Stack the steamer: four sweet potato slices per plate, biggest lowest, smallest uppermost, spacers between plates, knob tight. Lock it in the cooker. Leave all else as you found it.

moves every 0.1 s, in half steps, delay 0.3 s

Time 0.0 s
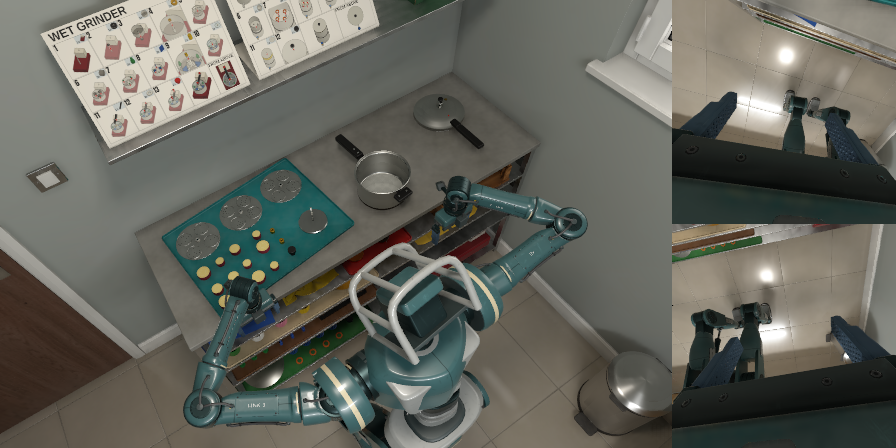C556 R564829465500600501581500559110e634785438 L417840397499600500581501559110e400796325

hold
B503499496
B509498486
B519496472
B528493457
B537490445
B542488436
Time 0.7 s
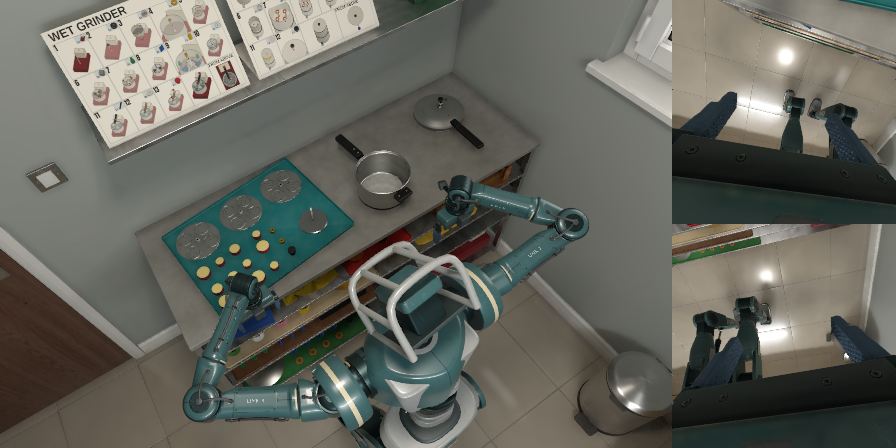C556 R566829466500600501582500557110e635785438 L417840402499600500582500557110e399796328

B546487430
B549486424
B550486424
B548486427
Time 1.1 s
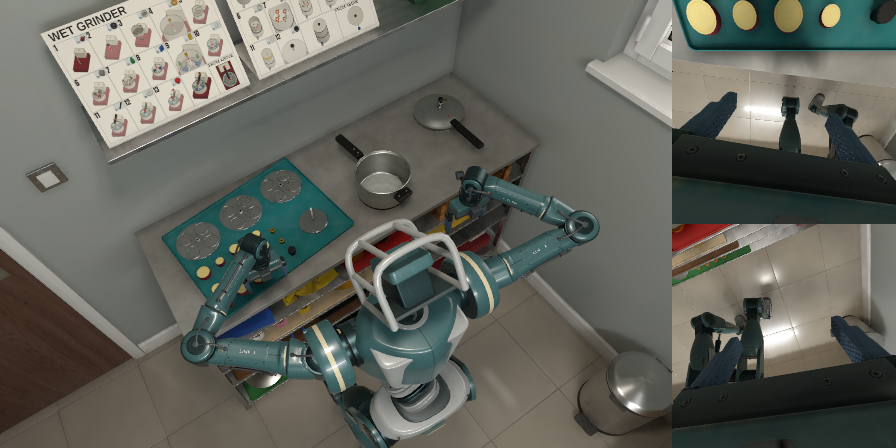C556 R579829474500600501591500542110e641785435 L421840436499600500591500542110e391796362

B544488433
B540489439
B533491450
B525493461
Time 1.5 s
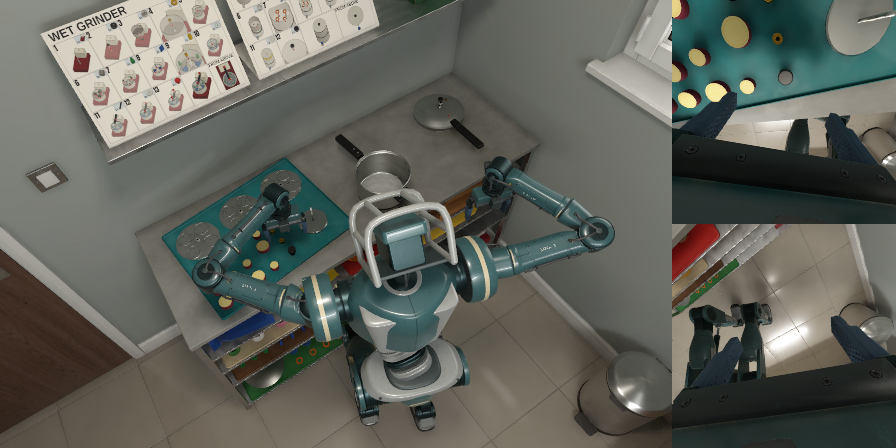C556 R595829481500600501597500524110e649785429 L433840474499600500597501524110e390796413

B516496475
B506499490
hold
hold
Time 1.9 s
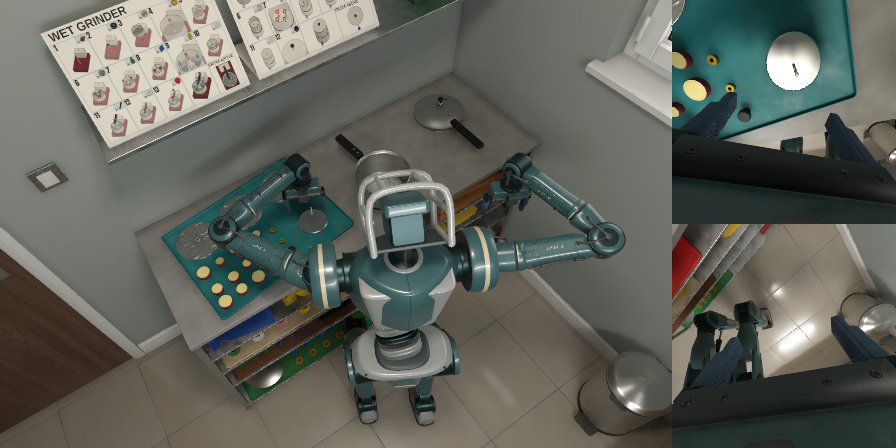C556 R610829484500600501600500508110e655785424 L449840503499600500600501508110e396796449

hold
hold
hold
hold
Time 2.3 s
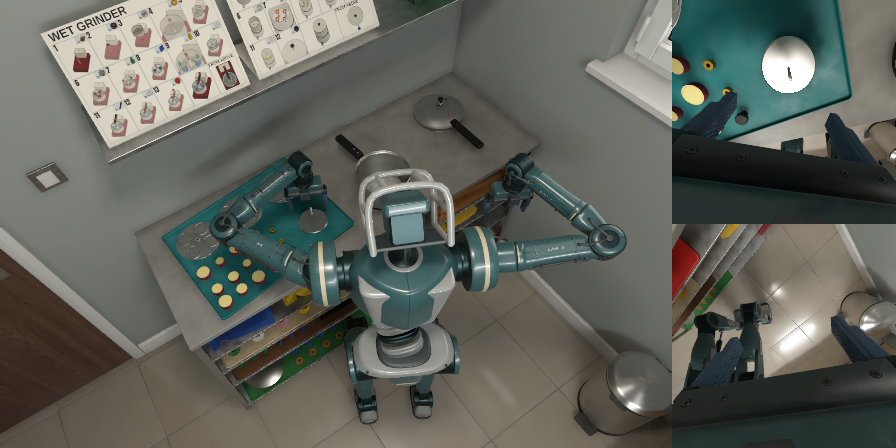C556 R610829483500600501600500507110e655785424 L449840504499600501600501507110e396796452

L501500501500494500500
L500500503500488500500
L500500506500480500500
L500500508499472499500
L502500510499466499500
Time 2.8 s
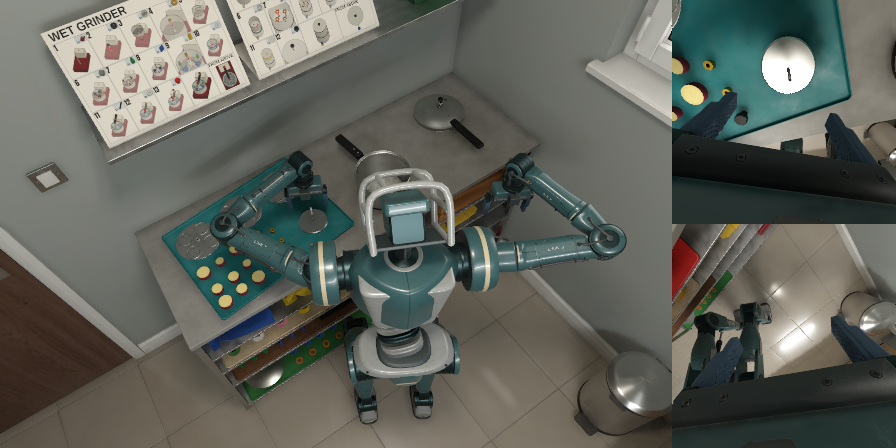C556 R610829483500600501600500507110e655785424 L450840504499600501600501507110e396796452

L500500508500464500500
L500500508500464500500
L500500508500464500500
L502500510500466500500
